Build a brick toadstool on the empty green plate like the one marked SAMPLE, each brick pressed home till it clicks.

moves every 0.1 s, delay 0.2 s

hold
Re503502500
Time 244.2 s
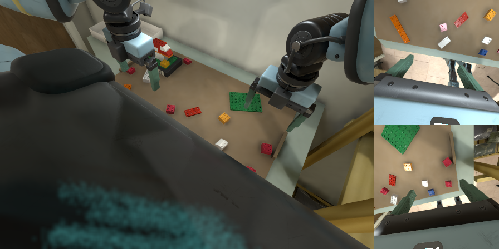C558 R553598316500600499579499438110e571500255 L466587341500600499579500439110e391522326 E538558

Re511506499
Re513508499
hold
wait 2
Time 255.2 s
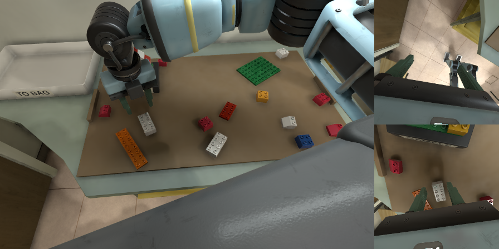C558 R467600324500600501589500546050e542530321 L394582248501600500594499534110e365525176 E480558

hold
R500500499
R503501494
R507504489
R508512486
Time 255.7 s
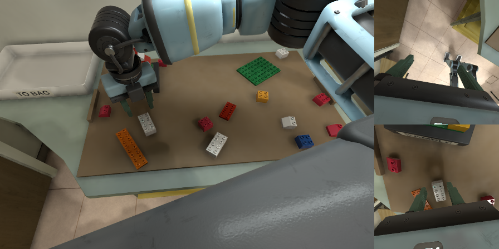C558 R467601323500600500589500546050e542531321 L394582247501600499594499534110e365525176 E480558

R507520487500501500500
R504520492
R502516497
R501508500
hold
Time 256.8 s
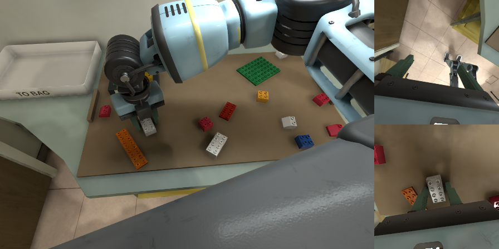C558 R471609317500600500589500545036e545535321 L394582247501600499594499534110e365525176 E480558

hold
R500496500500501500500
R502488501500503500500
R510482506500507500500
R521480513500511500500
R532484520499515500500
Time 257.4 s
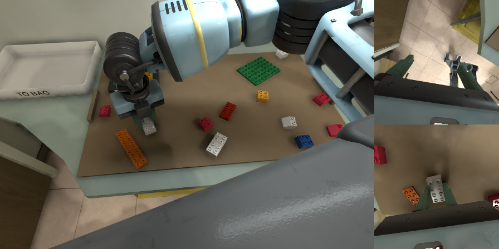C558 R471607318500600500590500543030e545533321 L394582247501600499594499534110e365525176 E480558

R539489526499518500500e539491503
R544494528500519500500e542492501 L500500500e500500500
R545497528500519499500
R544499529500519500500
R545503528500518500500
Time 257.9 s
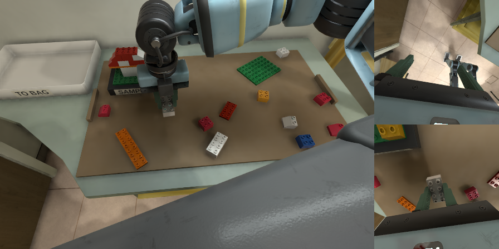C558 R488600328500600500599500516030e563528323 L394582247501600499594499534110e365525176 E480558

R545501528500518500500
R545501529500519499500e532498493
R545501529500519499500
R544501529500519500500
R545501529500519500500
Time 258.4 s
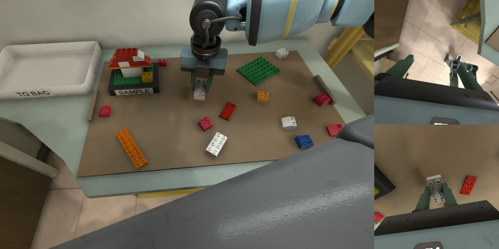C558 R512600343500600500598500481030e583529320 L394582247501600500594499534110e364525176 E480558

R545501528500519500500
R545501528500519500500
R544502529500519500500e519501491
R545502529500519500500
R544502528500518500500
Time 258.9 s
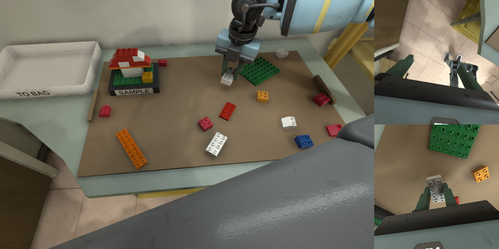C558 R536601359500600500585500448030e598531315 L394582248501600500594499534110e365525176 E480558

R541504526500517499500
R536505523501515499500
R527505518501512500500
R518506512500509500500
R510506507500505500500
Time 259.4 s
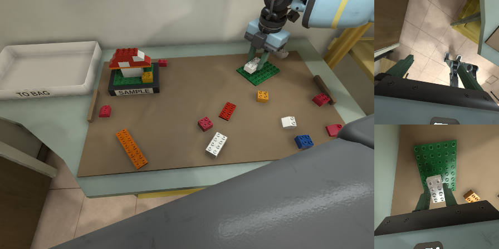C558 R559603373500600500564500423030e604533312 L394582247501600500594499534110e365525176 E480558

hold
hold
hold
hold
R502503498
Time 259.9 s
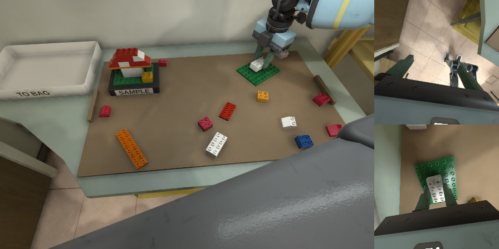C558 R564605376500600500557500418030e604535312 L394582248501600499594499534110e365525176 E480558

R503505496
R502507497
R500506499
R500503501
hold
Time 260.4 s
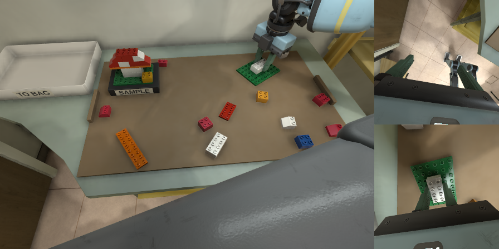C558 R565607375500600500557500418030e605535312 L394582247501600499594499534110e365525176 E480558

R499500501
R498500499
R499500498
R501501498
R503501500
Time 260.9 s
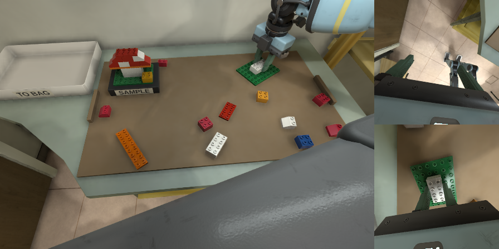C558 R564607375500600500557500418030e605536312 L394582247501600499594499534110e365525176 E480558

R503501501
R501501501
R499503500
R498510500e497501502
R498518500e496502502
